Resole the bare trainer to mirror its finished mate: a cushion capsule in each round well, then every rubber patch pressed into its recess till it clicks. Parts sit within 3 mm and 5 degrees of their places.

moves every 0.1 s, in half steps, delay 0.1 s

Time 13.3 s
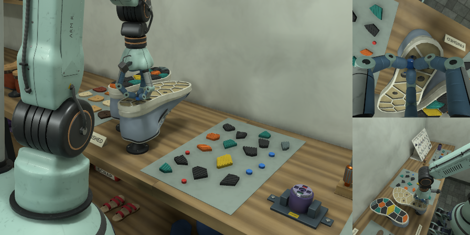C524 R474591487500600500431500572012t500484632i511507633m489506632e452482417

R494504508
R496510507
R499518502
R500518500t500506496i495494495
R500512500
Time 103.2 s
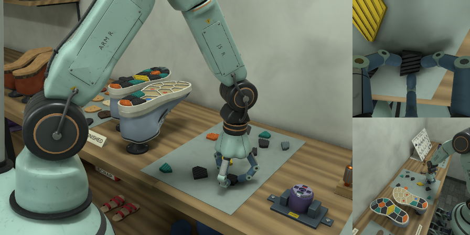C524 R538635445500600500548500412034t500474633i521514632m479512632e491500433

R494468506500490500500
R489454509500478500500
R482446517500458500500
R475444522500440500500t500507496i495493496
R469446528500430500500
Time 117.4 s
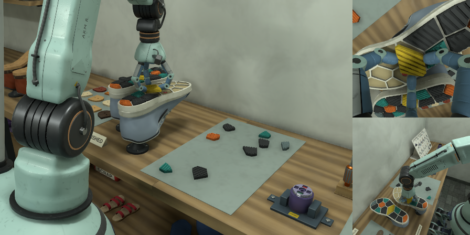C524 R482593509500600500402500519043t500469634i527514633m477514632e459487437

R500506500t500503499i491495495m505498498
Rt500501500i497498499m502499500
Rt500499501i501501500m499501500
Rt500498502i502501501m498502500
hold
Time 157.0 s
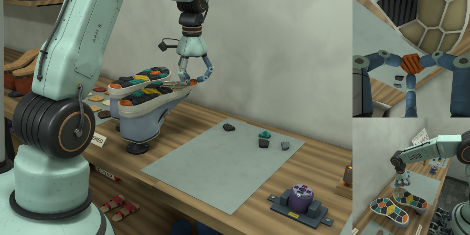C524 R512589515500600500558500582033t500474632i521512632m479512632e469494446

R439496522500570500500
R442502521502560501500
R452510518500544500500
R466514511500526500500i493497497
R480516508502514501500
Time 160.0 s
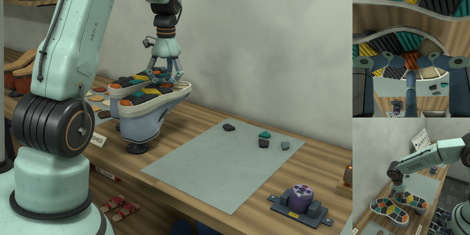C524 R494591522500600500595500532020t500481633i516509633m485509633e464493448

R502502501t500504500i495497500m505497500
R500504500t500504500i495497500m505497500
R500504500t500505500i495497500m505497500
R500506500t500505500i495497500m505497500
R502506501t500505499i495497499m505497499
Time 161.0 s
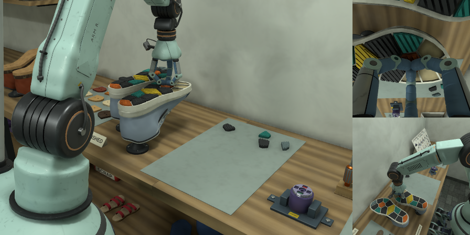C524 R494594523500600501595499532000t500492633i507504633m493504633e465494449

R500538500t500505496i491495494m509495494
R500538500t500507497i490494494m510495494
hold
Ri490494496
hold
R500532500t500506498i491494496m508496496
R500512500t500502499i495497498m504498498
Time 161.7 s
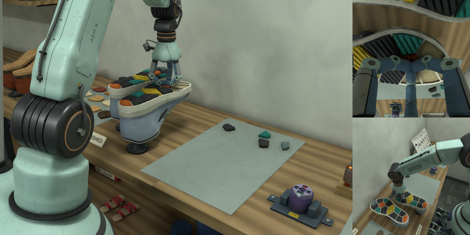C524 R494595523500600502595499532000t500492630i506504631m495503630e465494449

R501490498496498502500t500497501i502501500m497502501
R506480499497490501500t500483503i516509502m483510502
R514476497500476500500t500482503i516510501m483511502
R533482494500454500500i513508501
R556488492500436500500t500495499
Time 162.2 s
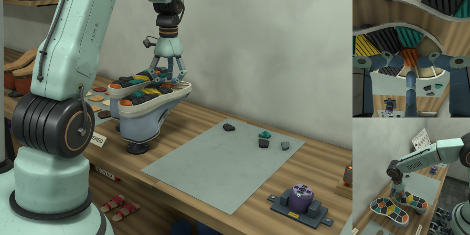C524 R496591522500600500589500545030t500476634i519511632m481511633e465494448

R573496492500428500500
R583502491500424500500
R584508489500422500500
R584512489501422498500
R584516489501420498500
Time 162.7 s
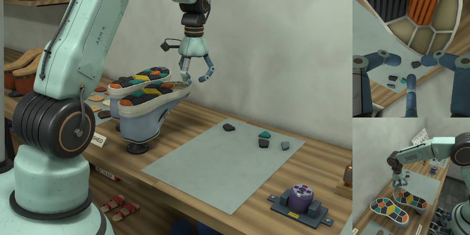C524 R520591519500600500533500594037t500473633i523513632m477514633e474499451

R583520488501422498500
R584524489500422500500
R582526490500422500500
R582530490501422498500
R580532489501422498500
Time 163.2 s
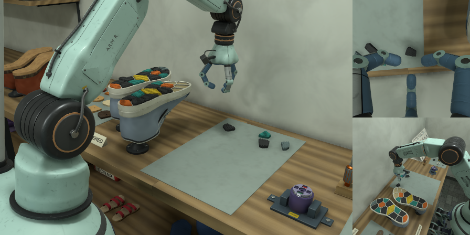C524 R542598516499600500461500592037t500473633i523513632m477514633e486508455

R577536489501422498500
R576540491501422498500
R574544490501422498500
R572548490501422498500
R566554492501422498500
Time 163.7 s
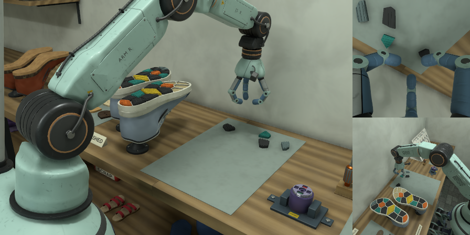C524 R561607513500600500413500549037t500473633i523513632m477514633e496519458

R563560492501422498500
R552566494501430498500
R542570495501440498500
R528564497501456498500
R516554498501472498500
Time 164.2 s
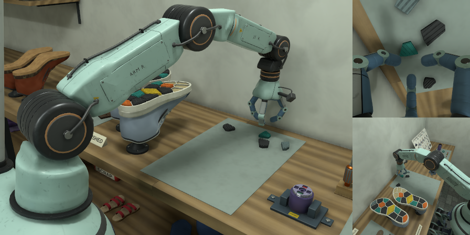C524 R575625511500600500401500487037t500473633i523513632m477514633e508537461

R507538500500486500500
R503522499
R501512498
hold
hold
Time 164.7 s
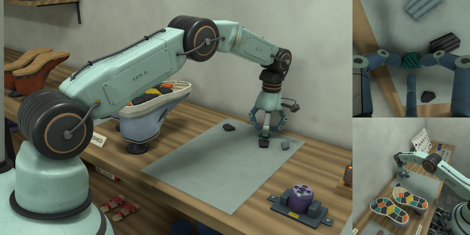C524 R577632511500600500402500478037t500473633i523513632m477514633e510543462

hold
R500508500
R500514500
R500514500
R500510500t500506500i496497500m505497499
hold
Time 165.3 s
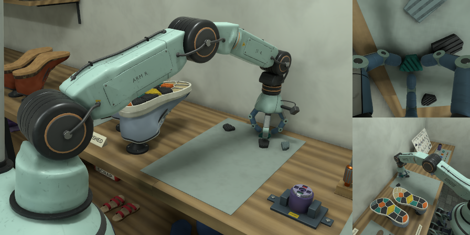C524 R577635511500600500402500478037t500473633i523513632m477514633e511545462

Rt500505500i496497500
Rt500503500i496498500m504497500
Rt500503500i496498500m504497500
Rt500499499i498499499m501499499
Rt500501498i496498497m504498497
hold
R500500500t500504498i495497497m505497497
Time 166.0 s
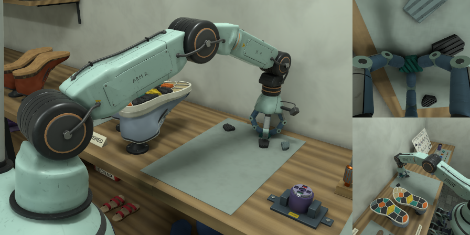C524 R577635511500600500402500478025t500479632i518510632m482510632e511545462

R499492502m505497498
R497482501500502500500
R493468500500512500500
R487454501500524500500t500504498i494496497m506497497
R477444502500542500500t500505498m506496496
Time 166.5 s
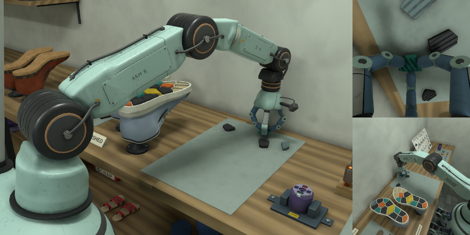C524 R576630511500600500401500484025t500479632i517510632m483510632e510542461

R467444502500560500500i493495496m507496496
R460446502500568500500t500506497i492495495m508496495
R454450503499570502500
R452452504499572502500
R449456504499572502500
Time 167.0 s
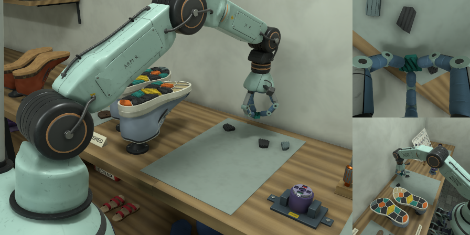C524 R564614512500600500412500548024t500479632i517510632m483510632e500524459

R446458505499572502500
R445460504497574501500
R443460502497574501500
R442462504500572500500
R442466504500572500500
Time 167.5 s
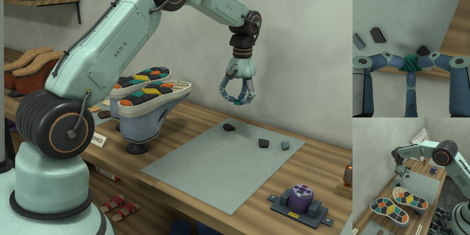C524 R551604513500600500456500590024t500479632i517510632m483510632e492514457

R440468503499572502500i493494495m508495495
R440468503499572502500
R440470503499572502500
R439472505500572500500
R439474505500572500500
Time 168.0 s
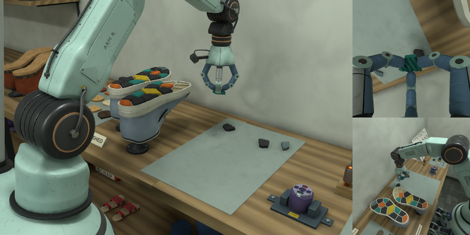C524 R532595514501600500529500596024t500479632i517510632m483510632e479502452

R437474503499574502500
R436478502499572502500
R435482504500572500500
R435484504500572500500
R435488504499566502500
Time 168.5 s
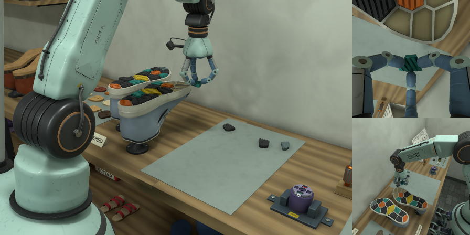C524 R516589515501600500579499561024t500479632i517510632m483510632e472496448

R436492505499558502500
R446502505500542500500
R460510502502524501500
R476514500501512503500
R490512500
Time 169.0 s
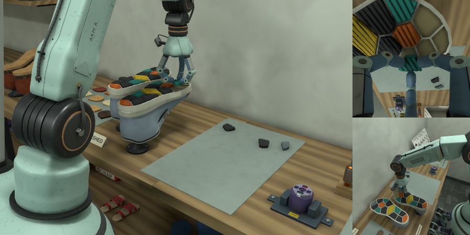C524 R502590516500600500597500525024t500479632i517510632m483510632e466492445

R497508501
Ri493493495
hold
hold
R502506501500496500500
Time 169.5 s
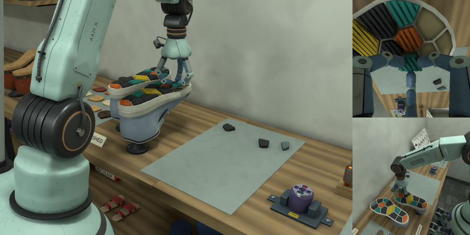C524 R501591516500600500597500525025t500479633i518509633m483510632e466493445

R502512501500492500500
R503512499500494500500
R501510498
R498508499
R500506500t500505498i495495497m506496496
